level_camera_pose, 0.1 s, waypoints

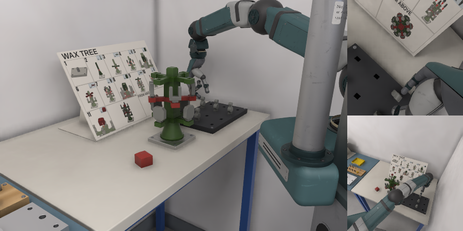R 114 340 1215, 49 80 -36, -65 60 47, 16, tips 15 25 124, 15 69 126, 6 43 74. Base. Camera 1220, 0 34 94, 100 -1 0
R528585554549580464435560547016t500500500i500500500m500500500 B500500500

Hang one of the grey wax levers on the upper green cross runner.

R528589554548580465435560547015i500499500m500500499
